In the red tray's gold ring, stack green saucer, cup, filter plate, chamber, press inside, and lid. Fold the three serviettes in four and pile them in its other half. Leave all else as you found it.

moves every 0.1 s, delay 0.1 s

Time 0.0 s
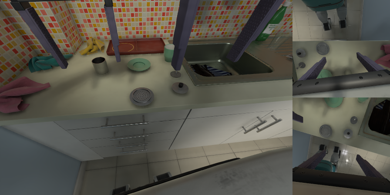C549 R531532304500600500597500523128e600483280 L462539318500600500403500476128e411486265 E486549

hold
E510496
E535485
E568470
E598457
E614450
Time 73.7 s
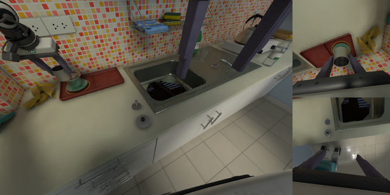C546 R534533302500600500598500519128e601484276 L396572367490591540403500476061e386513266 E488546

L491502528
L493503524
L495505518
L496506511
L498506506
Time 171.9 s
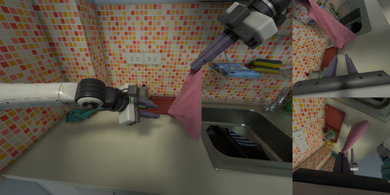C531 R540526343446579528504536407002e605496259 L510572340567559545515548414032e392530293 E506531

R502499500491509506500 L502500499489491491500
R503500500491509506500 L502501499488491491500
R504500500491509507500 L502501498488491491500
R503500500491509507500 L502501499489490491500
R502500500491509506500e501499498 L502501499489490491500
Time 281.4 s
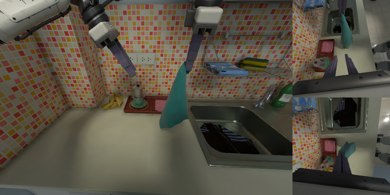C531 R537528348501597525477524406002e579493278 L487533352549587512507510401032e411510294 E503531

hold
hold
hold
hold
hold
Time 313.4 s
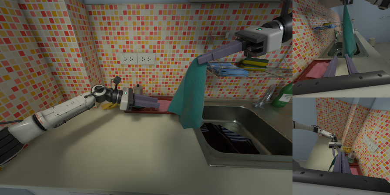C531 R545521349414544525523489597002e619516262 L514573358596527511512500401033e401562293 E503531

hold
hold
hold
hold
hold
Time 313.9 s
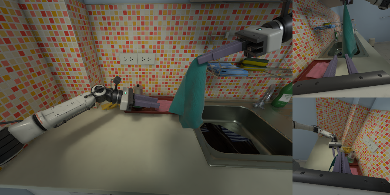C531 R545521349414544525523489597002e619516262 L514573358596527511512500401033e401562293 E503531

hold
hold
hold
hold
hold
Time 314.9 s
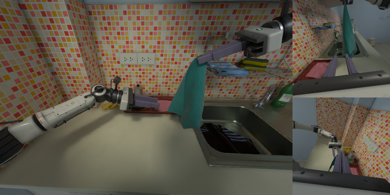C531 R545521349414544525523489597002e619516262 L514573358596527511512500401033e401562293 E503531

hold
hold
hold
hold
hold
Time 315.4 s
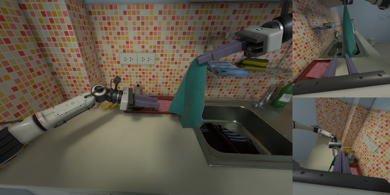C531 R545521349414544525523489597002e619516262 L514573358596527511512500401033e401562293 E503531

hold
hold
hold
hold
hold
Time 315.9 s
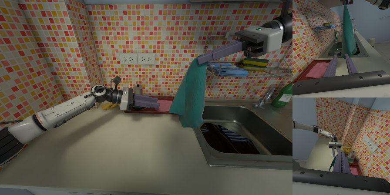C531 R545521349414544525523489597002e619516262 L514573358596527511512500401033e401562293 E503531

hold
hold
hold
hold
hold
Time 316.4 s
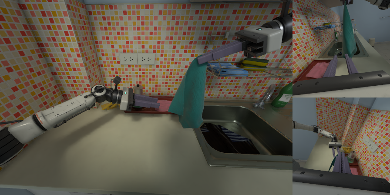C531 R545521349414544525523489597002e619516262 L514573358596527511512500401033e401562293 E503531

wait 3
R500500500500500499500
R500500501500501498500
R500500501499501497500
R500501500499501495500
R501501500499501494500
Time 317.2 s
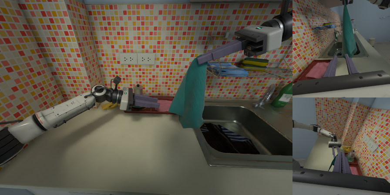C531 R545521349415546526523488597002e618514263 L514573358596527511512500401033e401562294 E503531

R501501500499501493500
R501501501498502493500
R501501501498502492500
R501501501498502491500
R501501501498503490500
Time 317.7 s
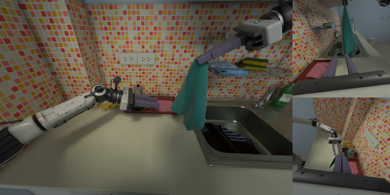C531 R545522349423558526524488596002e615510263 L514573358596527511512500401033e401562293 E503531

R501502500498502490500
R502501501499502491500
R502501501498502491500
R502501500498502491500
R501501500498502491500
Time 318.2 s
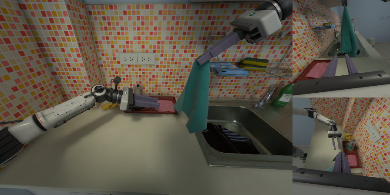C531 R546522350436572527526487596002e609503265 L514573358596527511512500401033e401562293 E503531

R501500501498502491500
R501500501499502492500
R501501500499502493500
R501500500499501494500
R502500500499501495500
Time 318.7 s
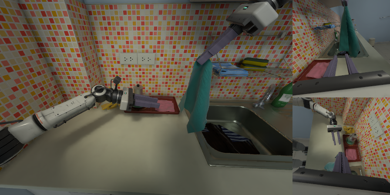C531 R547523350449582527527486595002e603497266 L514573358596527511512500401033e401562293 E503531

R501501500499501496500
hold
R500500500500501499500
hold
hold
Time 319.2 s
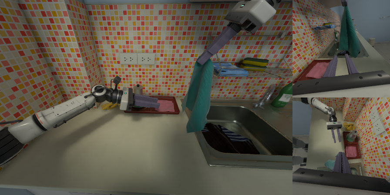C531 R547523350454585526528485595002e601496267 L514573358596527511512500401033e401562293 E503531

hold
hold
hold
hold
hold
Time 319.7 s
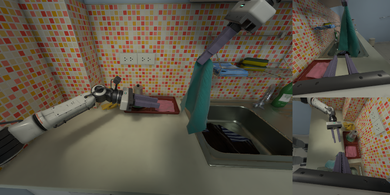C531 R547523350454585526528485595002e601495267 L514573358596527511512500401033e401562293 E503531

hold
hold
hold
hold
hold
hold
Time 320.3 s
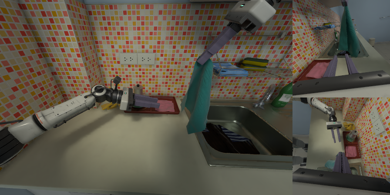C531 R547523350454585526528485595002e601496267 L514573358596527511512500401033e401562293 E503531

hold
hold
hold
hold
hold
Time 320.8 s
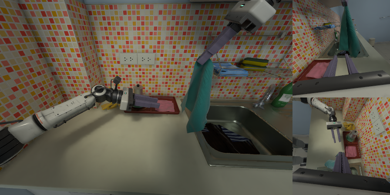C531 R547523350454585526528485595002e601496267 L514573358596527511512500401033e401562293 E503531

hold
hold
hold
hold
hold
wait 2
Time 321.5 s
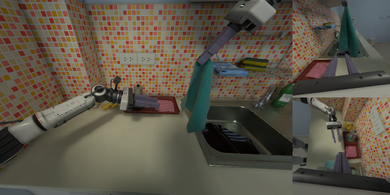C531 R547523350454585526528485595002e601496267 L514573358596527511512500401033e401562293 E503531

hold
hold
hold
hold
L501500498500498500503
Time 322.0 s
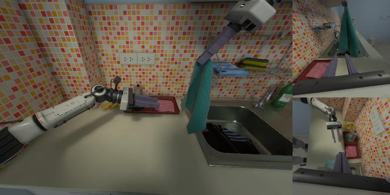C531 R547523350454585526528485595002e601496267 L514573358596527511512500401033e401562293 E503531

L502499496499496501500
L503499495499493502500
L505498493499490503500
L507498490499488503500
L508498488499487503500e489456500
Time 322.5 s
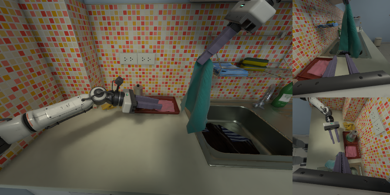C531 R547523350454585526528485595002e601496267 L516573355592530523525499403036e396558292 E503531

L506498490499489503500
L503498493498493502500
L509502485497498501500e502493502
Re500500501 L510502485498498502500e501534500
Re498497499 L501500497499491503500e501549496
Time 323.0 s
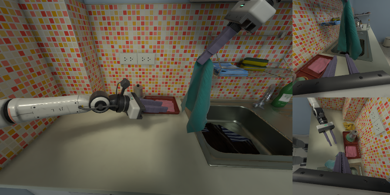C531 R547523350454585526528485595002e600495267 L520572348587535534537498407036e394540292 E503531

L497498501499486503500
L503497494499485503500
L508496491499485503500
L510497493499485502500
L511499496499485501500
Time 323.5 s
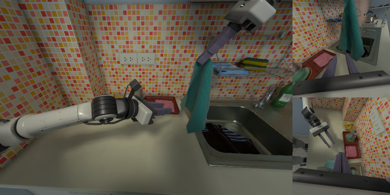C531 R547523350455585526528485595002e600495267 L522571345574540554559499420036e398556294 E503531

L513500498499485501500
L515501499499485501500
L515502500500485501500
L515503501500485501500
L515502501499485501500
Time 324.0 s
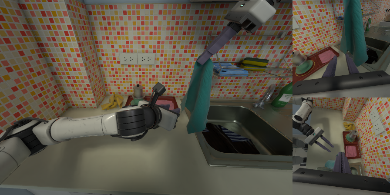C531 R547523350455585526528485595002e600495267 L530571344555542572580499440036e418562301 E503531

L515501500499485501500e546495507
L515501499500486500500e542486506
L513501499500487500500e536481505
L510501500499490501500e528482503
L507501499499493501500e520487501
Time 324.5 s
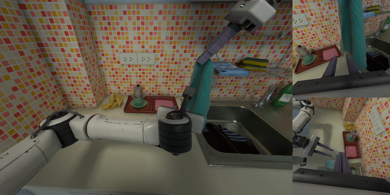C531 R547523350454585526528485595002e600495267 L538572344534543584593499463036e441557304 E503531

L504501499500496500500e512491500
Le505495500
hold
hold
hold
